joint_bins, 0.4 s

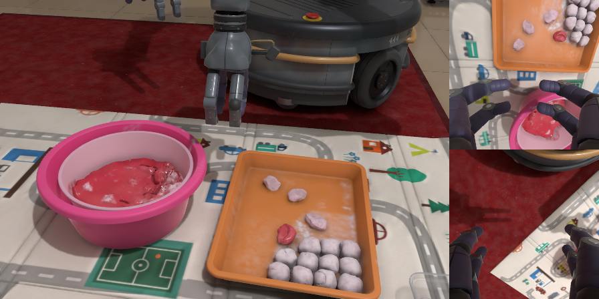R joints 27 39 -44 132 52 -115 -26, 477 -122 280, 0 0 -100, 0 100 0, 151, tips 22 -87 176, 22 87 176, -22 87 176, -22 -87 176. L joints 23 59 -48 118 45 -88 -86, 552 304 160, 12 13 -98, 69 70 18, 47, tips 22 33 156, 22 -33 156, -22 -33 156, -22 33 156. Torso joints 19. Camera 995 891 593, -49 -66 -56, -80 59 1

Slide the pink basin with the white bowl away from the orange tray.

128 128 128 128 128 128 128 255 128 128 128 128 128 128 128 128 128 128 128 128 158 79 105 100 100 104 138 79 128 128 128 128 128 128 128 128 128 128 128 128 128
